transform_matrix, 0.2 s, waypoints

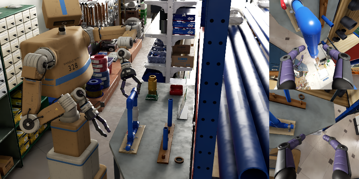R 371 -253 1044, 67 -8 -74, 15 -96 23, 50, tips 0 -34 146, 0 33 146. L 421 0 1154, 39 -50 -77, 91 12 39, 50, tips 0 33 146, 0 -34 146. Base. Camera 971 -1504 1899, -31 86 -41, 94 33 -1
right matrix: 0.730 0.147 0.668 0.371 0.264 -0.961 -0.077 -0.253 0.631 0.233 -0.740 1.044; gripper: 0.050; thumb: 0.000 -0.034 0.146; index: 0.000 0.033 0.146
left matrix: 0.103 0.914 0.391 0.421 0.858 0.117 -0.501 0.000 -0.504 0.388 -0.772 1.154; gripper: 0.050; thumb: 0.000 0.033 0.146; index: 0.000 -0.034 0.146
base: 0.000 0.000 0.000

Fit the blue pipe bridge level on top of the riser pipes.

right matrix: 0.730 0.147 0.668 0.370 0.265 -0.961 -0.078 -0.253 0.630 0.234 -0.740 1.044; index: 0.000 0.034 0.146
left matrix: 0.101 0.916 0.387 0.407 0.854 0.120 -0.506 0.018 -0.510 0.382 -0.771 1.180; index: 0.000 -0.033 0.146
